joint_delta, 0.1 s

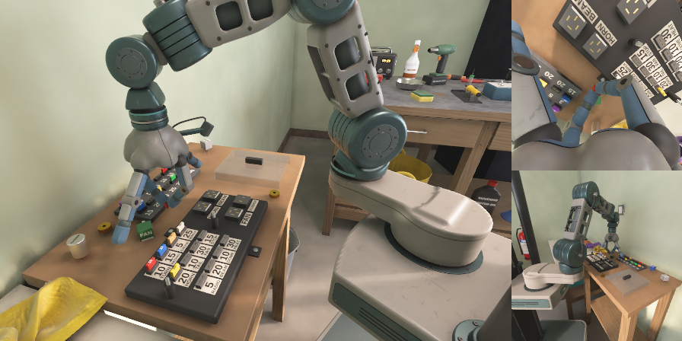R joints 3 -58 19 96 1 64 -64, 456 314 73, 1 0 -100, -47 88 0, 160, tips 0 -126 136, 10 0 154, 0 126 136, -9 0 154. Torso joints 529. Base. Camera 20 482 387, 63 -60 -50, -69 -72 -2

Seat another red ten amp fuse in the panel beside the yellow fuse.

R473445459561492484588500t500501500i484500489m500500500r516500489
